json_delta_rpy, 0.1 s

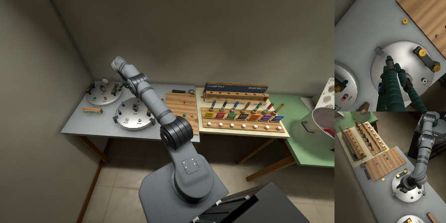R 762 -11 130, 10 -22 -97, -58 -81 13, 28. Base. Head -28 51. Camera 7 134 831, 55 -30 -78, -47 -88 0

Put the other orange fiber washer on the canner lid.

{"arm": {"position": {"x": 0.7, "y": 0.2, "z": -5.0}, "rotation": {"roll": -0.1, "pitch": -0.1, "yaw": 0.5}, "grip": 0.16}}
